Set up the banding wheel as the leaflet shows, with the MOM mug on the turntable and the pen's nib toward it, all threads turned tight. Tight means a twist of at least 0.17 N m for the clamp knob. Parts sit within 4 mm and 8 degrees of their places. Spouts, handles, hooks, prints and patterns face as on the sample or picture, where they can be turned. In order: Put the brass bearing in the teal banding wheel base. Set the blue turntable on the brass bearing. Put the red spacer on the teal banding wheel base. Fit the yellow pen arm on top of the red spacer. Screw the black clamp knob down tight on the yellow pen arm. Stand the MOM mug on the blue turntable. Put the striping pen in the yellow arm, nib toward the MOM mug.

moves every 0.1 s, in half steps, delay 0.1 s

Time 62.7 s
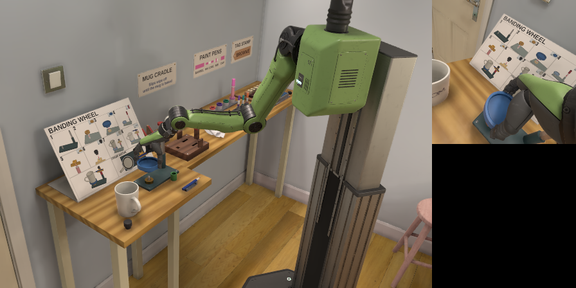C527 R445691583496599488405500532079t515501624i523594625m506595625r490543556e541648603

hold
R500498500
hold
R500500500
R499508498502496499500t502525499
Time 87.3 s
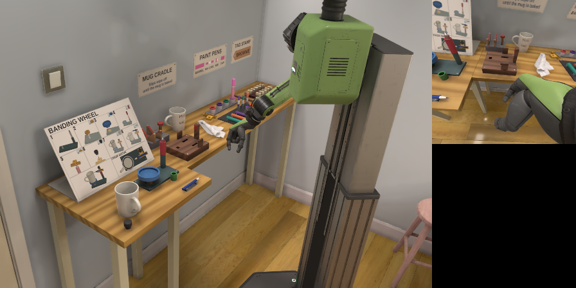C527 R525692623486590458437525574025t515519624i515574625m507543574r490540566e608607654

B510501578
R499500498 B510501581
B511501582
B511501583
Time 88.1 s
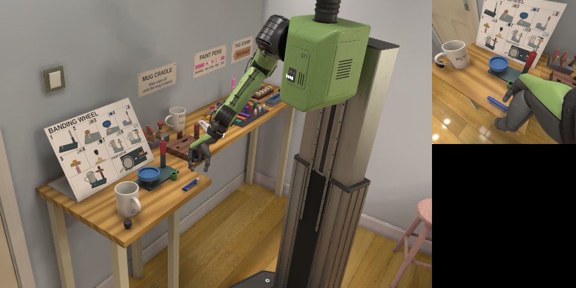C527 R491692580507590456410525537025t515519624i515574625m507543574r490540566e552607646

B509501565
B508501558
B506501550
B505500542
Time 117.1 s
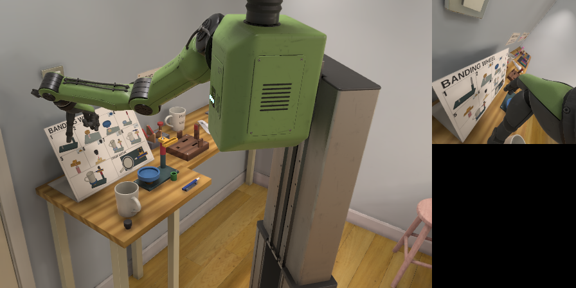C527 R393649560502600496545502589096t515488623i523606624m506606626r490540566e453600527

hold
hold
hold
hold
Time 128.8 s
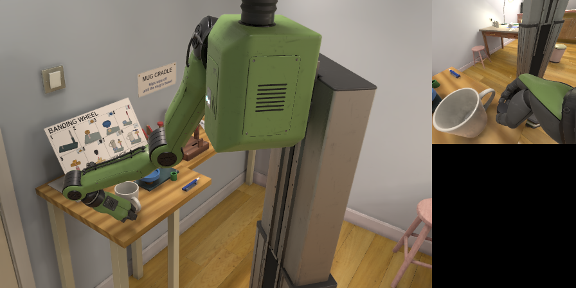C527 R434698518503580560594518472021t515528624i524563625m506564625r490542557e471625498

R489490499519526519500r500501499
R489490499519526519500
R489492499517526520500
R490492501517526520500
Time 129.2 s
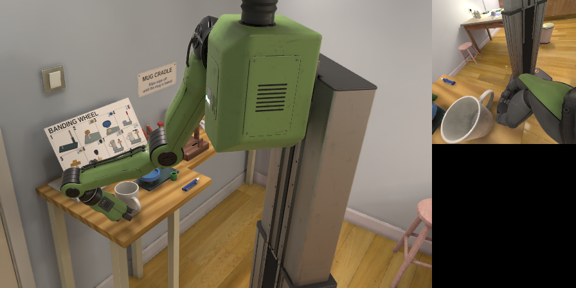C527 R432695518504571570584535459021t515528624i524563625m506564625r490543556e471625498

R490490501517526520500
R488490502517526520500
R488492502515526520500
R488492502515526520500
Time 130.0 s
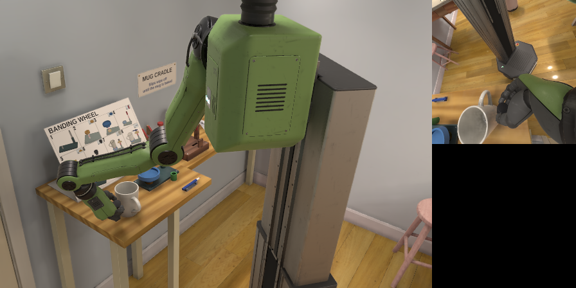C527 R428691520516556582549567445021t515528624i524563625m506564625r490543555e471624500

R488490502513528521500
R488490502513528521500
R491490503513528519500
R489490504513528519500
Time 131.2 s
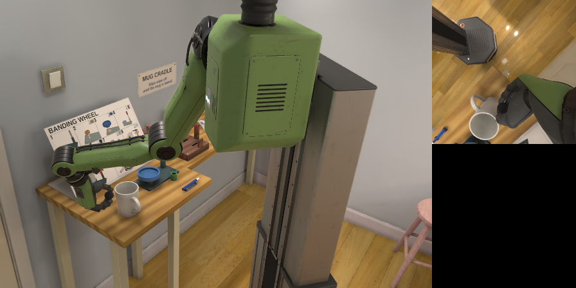C527 R422684522546546576481589458021t515528624i524563625m506564625r490543555e470623504

R489488506511530520500
R489490506508530518500
R489488504508530518500
R487488504509530520500
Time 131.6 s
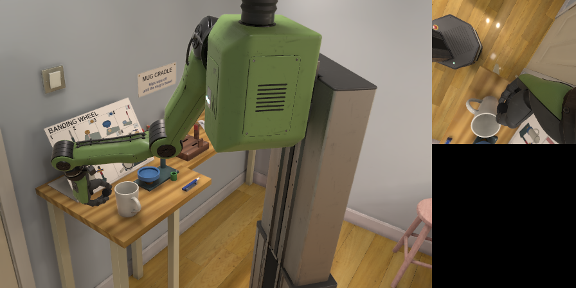C527 R420682522555548568460587471021t515528624i524563625m506564625r490543555e470622506

R489488506509530520500
R489488506508530518500
R489488506508530518500
R489488506508530518500
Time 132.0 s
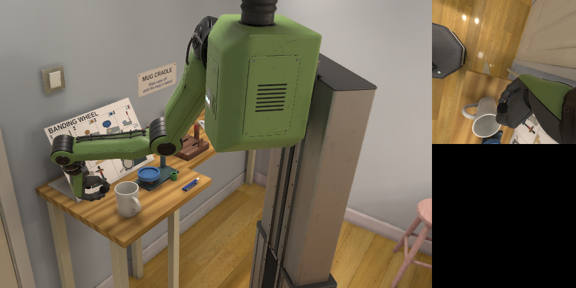C527 R417680523562552558443581487021t515528624i524563625m506564625r490543555e470621509

R490488508508530518500
R490486508508530518500
R491486505506530519500
R491488505506530519500
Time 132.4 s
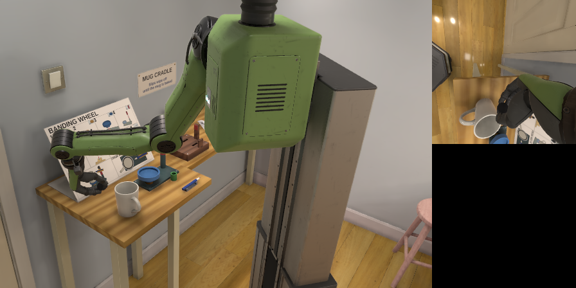C527 R415677524567558546432573506021t515528624i524563625m506564625r490543555e470621511

R490488508506530519500
R490486508506532519500
R491486505506532519500
R491486505506530519500
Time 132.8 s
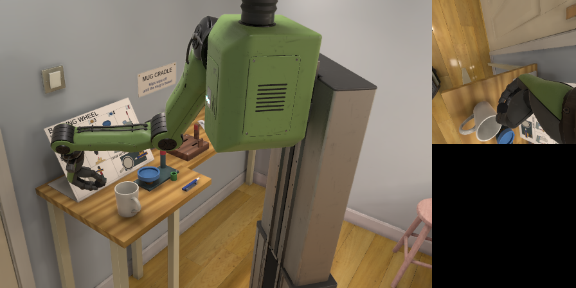C527 R413675525567566534426562526021t515528624i524563625m506564625r490543555e470620513

R492486507506530519500
R492486507506530519500
R492488507505530520500
R491488505505530521500
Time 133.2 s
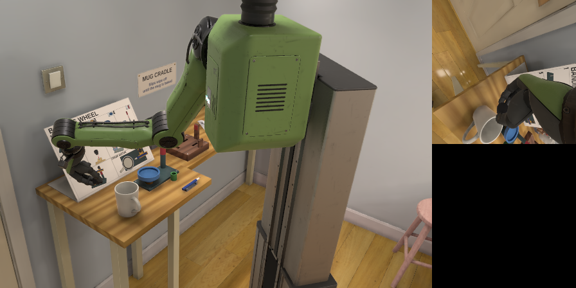C527 R411672526564574522426550546021t515528624i524563625m506564625r490543555e471619516

R493486504505530520500
R494486506505530520500
R492486507505530520500
R491486505505530520500
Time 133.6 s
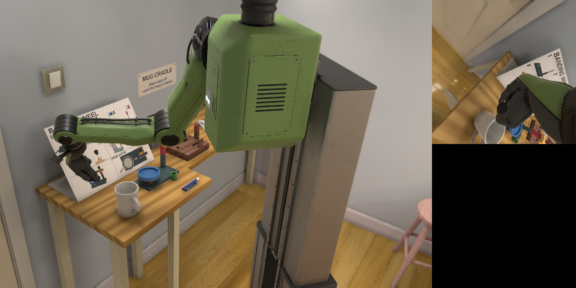C527 R409670527556582512432537563021t515528624i524563625m506564625r490543555e472619518

R493488504505528520500
R497492503502518512500
hold
hold
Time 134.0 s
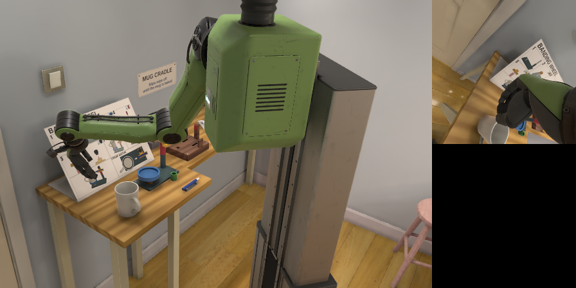C527 R407668527546589504441527576021t515528624i524563625m506564625r490543555e473618520

hold
R497494503501512510500
R495490504502524518500i500494498
R495486504503530522500
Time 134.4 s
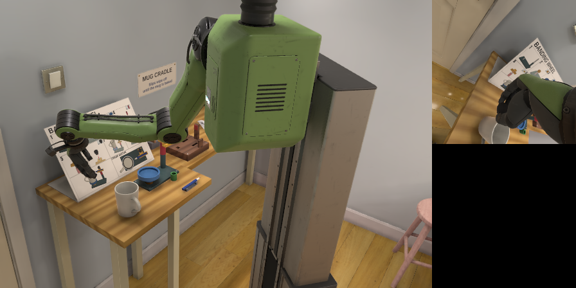C527 R406667528542591502445524580021t515528624i524563625m506564625r490543555e473618520

R493486504503530522500
R493488504503530520500
R493488504501530521500
R495488504501530523500
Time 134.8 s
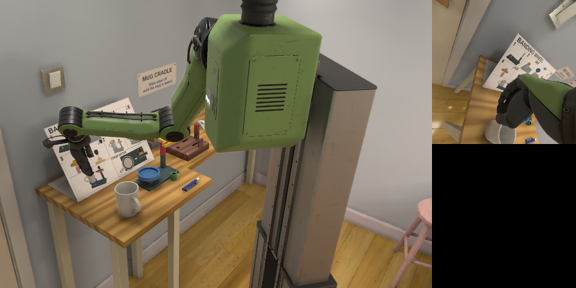C527 R404665528527596496461515591021t516528624i525562625m507564625r490543555e474618522

R496486506501528523500
R495486504501528523500
R495488504499528523500
R494490502499528522500
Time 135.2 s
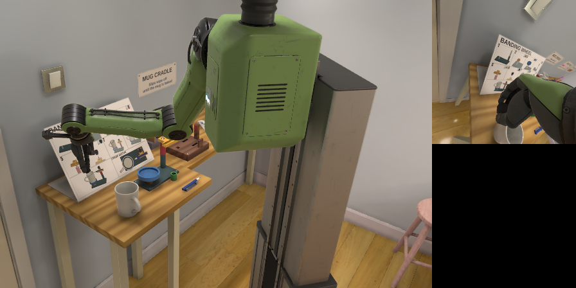C527 R402662529509599493479509597021t516528624i525562625m507564625r490543555e476617524

R492488503499528522500
R493486504499530523500
R495488504498528524500
R494488502498528524500
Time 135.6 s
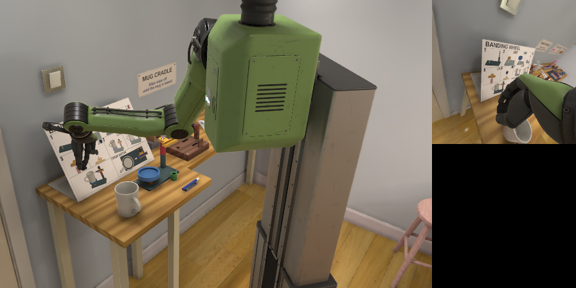C527 R400660530490599492499507600021t516528624i525562625m507564625r490543555e477617526

R494490502498528524500
R495490504497528522500
R494490502497528522500
R494488502496528525500
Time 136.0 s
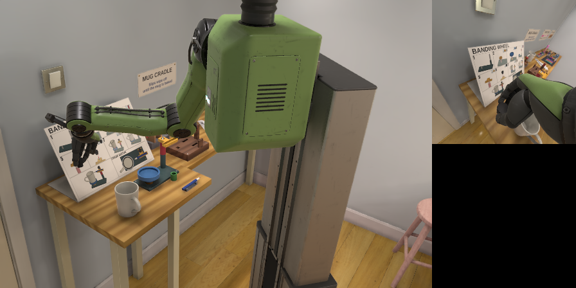C527 R398657531472596494518511598021t516528624i525562625m507564625r490543555e479617527

R496490501495526523500
R498494501496516514500
hold
hold
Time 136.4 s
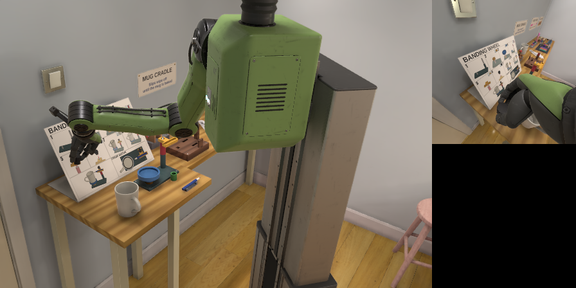C527 R397655531459591497531517594021t516528624i525562625m507564625r490543555e480617528

B500500499
B500500491
B500500475
R501500502500500500500 B500500457
B500500443
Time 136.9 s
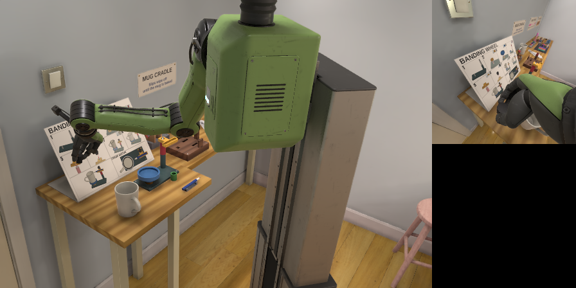C527 R399655535459591498533517593021t516528624i525562625m507564625r490543555e482617529

R503500503 B500500435
B500500433
B500500436
B501500445
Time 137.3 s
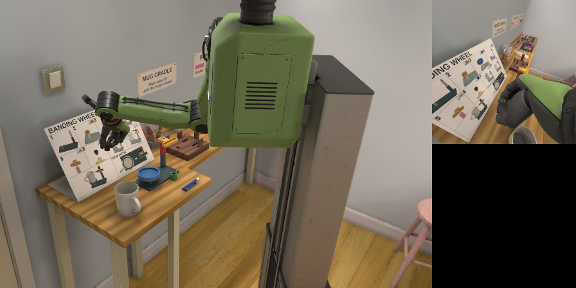C527 R418656558459591506550516585021t516528624i525562625m507564625r490543555e498617537

B501500458
Rt502514496 B501500475
R497498499
R497498497
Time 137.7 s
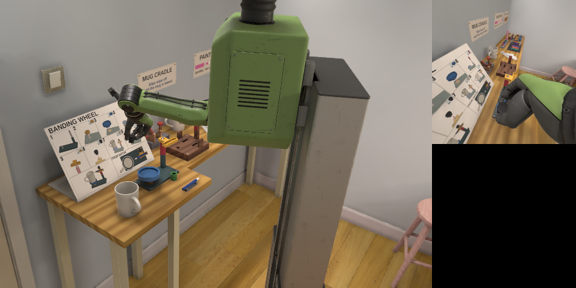C527 R433656572460591511560517578021t516528624i525563625m507564625r490543555e510617541

hold
hold
hold
hold
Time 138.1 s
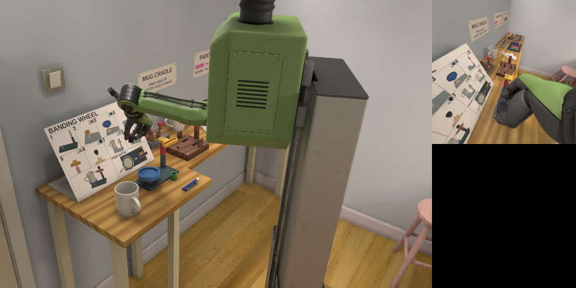C527 R433655571460591511560517578021t516528624i525563625m507564625r490543555e509617540

R510506518504504499500
R519512538506508498500
R531518559509514497500
R540518573511516496500
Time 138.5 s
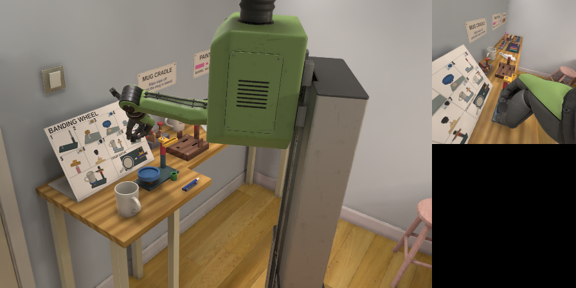C527 R435657575461591514562515577021t516528624i525563625m507564625r490543555e510616542

R543516578513516496500
R545514578513516496500
R547512577513514496500
R547510575513510496500
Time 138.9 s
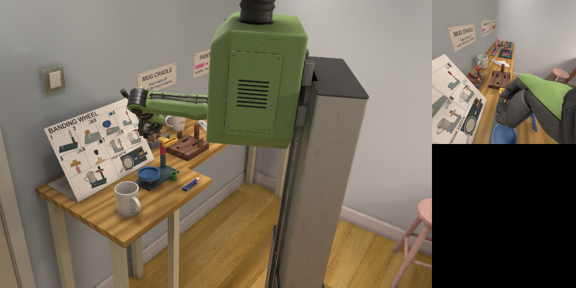C527 R444661592467591526571506570021t516528624i525563625m507564625r490543555e514612547

R546512573513506496500
R541516566511500496500
R528522545506494498500
R516528522502492499500
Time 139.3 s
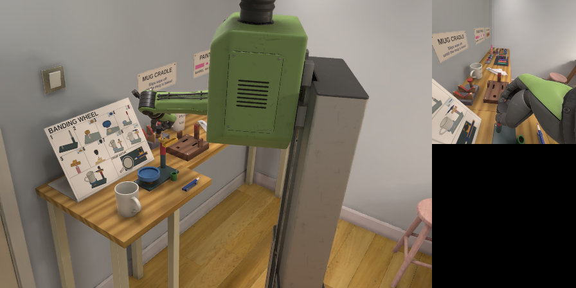C527 R453664608471589535574498567021t516528624i525563625m507564625r490543555e517607552

R506518506500494500500
R503506501
R500500500
hold
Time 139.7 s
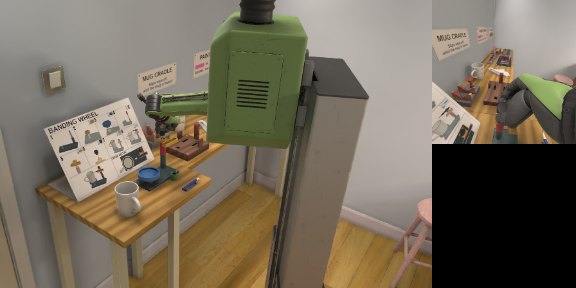C527 R455667611469589535572497570021t516528624i525563625m507564625r490543555e519607552

R499502498500498500500
R499510498500496500500
R501516497498494501500
R501514497498504501500
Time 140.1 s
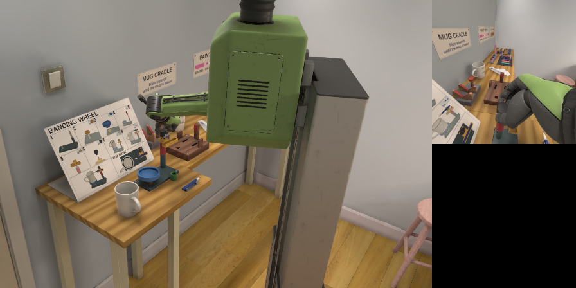C527 R455669611469589533570498571021t516528624i525563625m507564625r490543555e519607552

R500508500497518503500
R498504501497528503500t499514496m499492497
R497500499496532501500
R499500498496534501500
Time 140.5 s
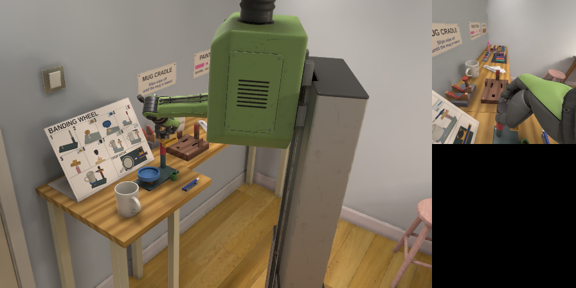C527 R455670611472589536579501561021t516528624i525563625m506564625r490543555e515609551

R499500498497534503500
R499500498497536503500
R499498496497534503500
R499496496498526501500
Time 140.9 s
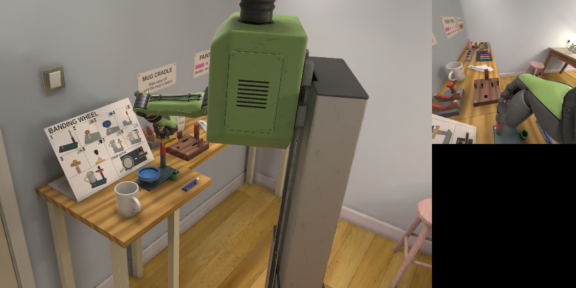C527 R455670611480590540592504539021t516528624i525563625m506564625r490543555e506609549

R499492498498516501500
R499492498500508500500
hold
hold
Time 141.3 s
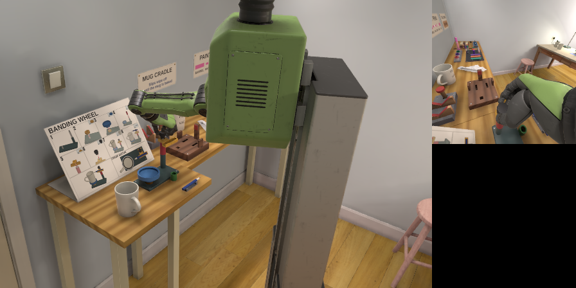C527 R455670611484590541596504529021t515528624i525563625m506564625r490543555e500609548

R497498472500492500500t501507499i499497500m500496499
R498502452500484500500t500501500i500501500m500500501
R519502464503480497500t499497500i499499499m500501500
R532502502507480496500t499493500i499497498m500505500
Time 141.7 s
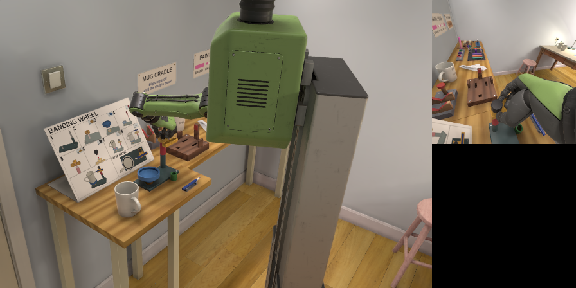C527 R456670606482590540594504535020t516531624i526568626m506563625r490543555e504610547

R507502552506482498500t500493500i500504500m500506500r500499502
R470502580499482503500t500496500i500506500m500505500r500499505
R452500550495482504500i499504500r500498506
R456502500495480504500r500499505
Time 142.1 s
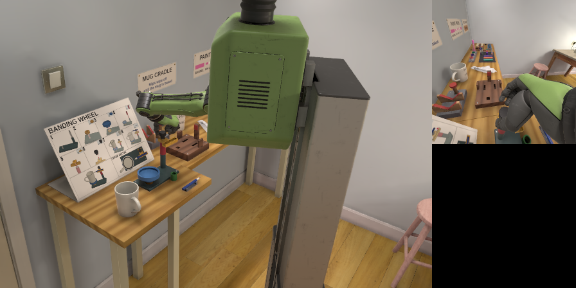C527 R455670615477589538588503547034t514521624i525570625m506570625r490542559e507609550

R495500447500482500500r500499504
R540496425505484496500r500500503
R558498453509484495500r500500502
R546500504509482497500
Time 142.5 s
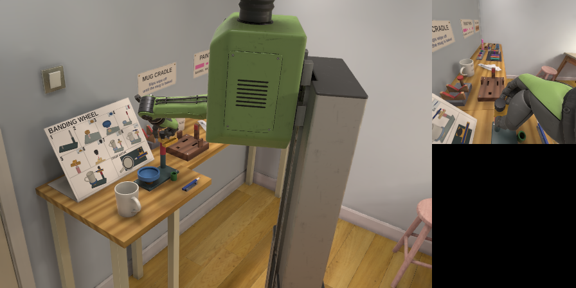C527 R456671606473589536581501558035t515523624i525573625m506572625r490541564e513610549

R497502554506482498500r500500501
R452504569498484501500
R438500536494484502500
R459502486496482501500t502504500
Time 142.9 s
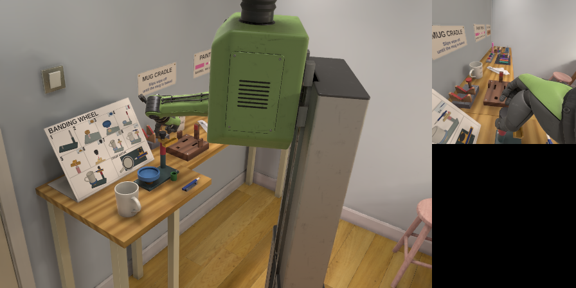C527 R454671615469589534573500568035t514521624i524570625m506571625r490541565e516608552

R512500447500482500500r500500501
R559498438506484500500
R568500471508484499500
R541500516508482499500
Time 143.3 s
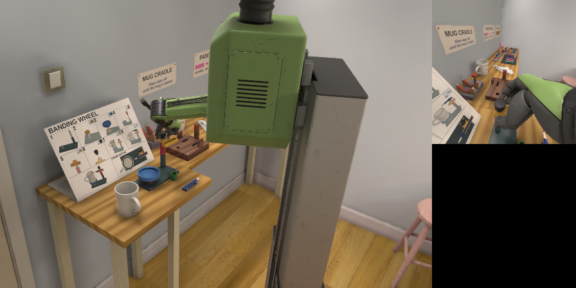C527 R458671607465588531564499577035t515523624i525573625m506572625r490541566e523607552

R481500551504482499500
R436502555499484498500
R432502517496484499500t502501500
R463502477496482499500t502504500
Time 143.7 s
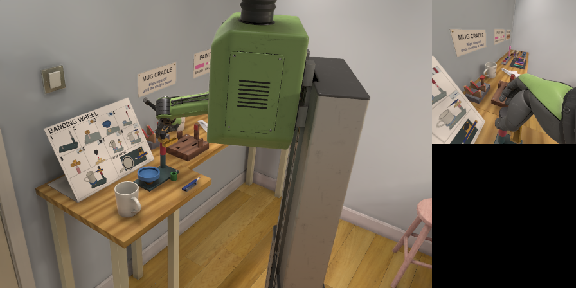C527 R452671615462588528553497585035t514521624i524570625m506571625r490541566e524605554

R526500453501482502500t500501500
R576496455505482503500
R575500489505482503500
R534500526505482503500
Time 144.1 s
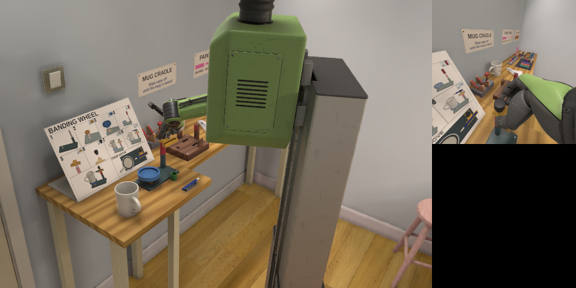C527 R459671607458588523541496591035t515523624i525573625m506572625r490541566e532602556

R469502544504484499500
R424504536501486497500
R430500498499484498500t502501500
R471500470497482499500t502504500
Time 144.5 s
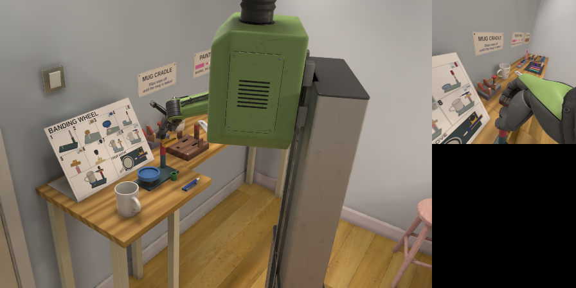C527 R452671614455587519530495595035t514521624i524570625m506571625r490541566e531600557

R538498462498482501500t501501500
R583496476499482503500
R573500509498480501500
R527500535501482502500i499496500
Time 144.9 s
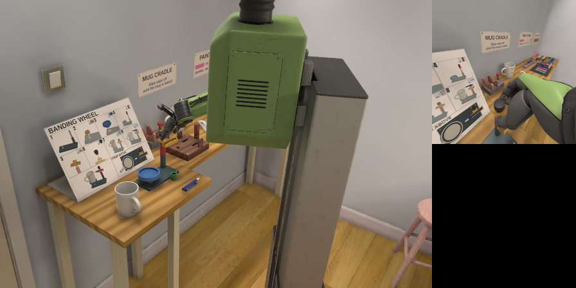C527 R460671608453587512517496599035t515523624i525573625m506572625r490541566e538594560

R462502536505488503500
R417502516506494500500
R430500481502496499500
R475500464
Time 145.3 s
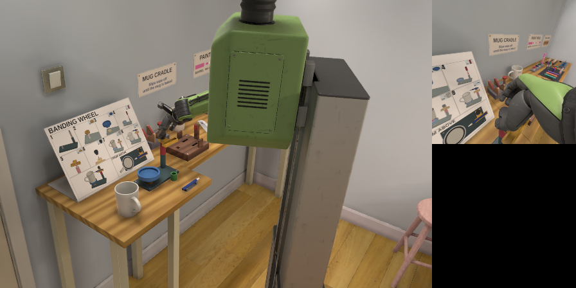C527 R451671613451587510508493599035t514521625i524571626m506571625r490541566e535596560

R540498468496500499500
R584498486493500498500
R573502515496498499500
R525500536501498502500
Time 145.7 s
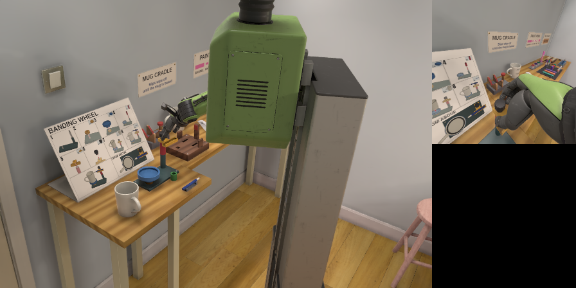C527 R460671609452588507507496600036t515523624i524574626m506572625r490541566e539591562

R460500532507502502500
R420502512506504500500
R430500481
R475502462497500499500t502505500
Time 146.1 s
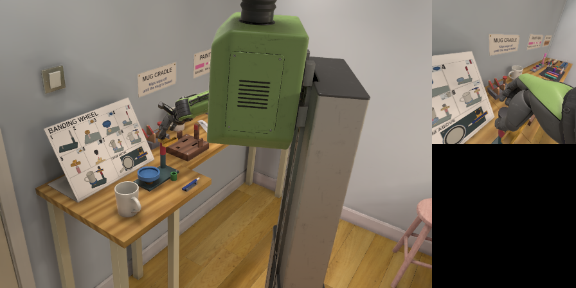C527 R452671613451587510508493599035t514521625i524571626m506571625r490541566e535595560

R540498468495498497500t500501500
R585496488493498498500
R571500516496500499500
R524500534501500502500i499495499
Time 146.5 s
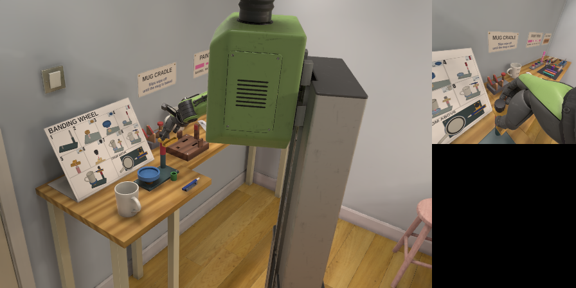C527 R460671609452588507507496600035t515523625i524574626m506572625r490541566e539591562

R460500532507502502500
R422502514506502500500
R455502492
R509502482497500499500t502505499
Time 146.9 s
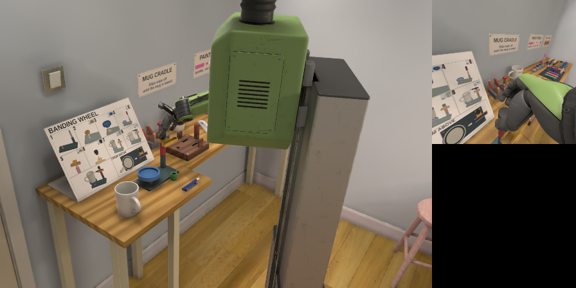C527 R452671613451587510508493599035t514520625i524570625m506571625r490541566e535595560

R528498484t501502500
hold
hold
hold
